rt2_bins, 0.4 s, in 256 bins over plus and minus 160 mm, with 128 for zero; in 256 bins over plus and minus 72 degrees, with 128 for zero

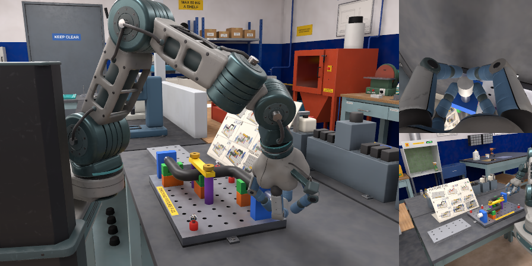R -123 -544 89, 34 -26 -91, 51 86 -6, 33, tips 0 -21 152, 16 0 151, 0 31 157, -31 0 157. Base. Camera -760 -294 401, 97 -10 -22, -11 -99 -1

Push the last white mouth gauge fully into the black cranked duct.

0 135 129 128 128 128 128 226 128 128 128 128 128 128 128 128 128 128 128 128 128 128 128
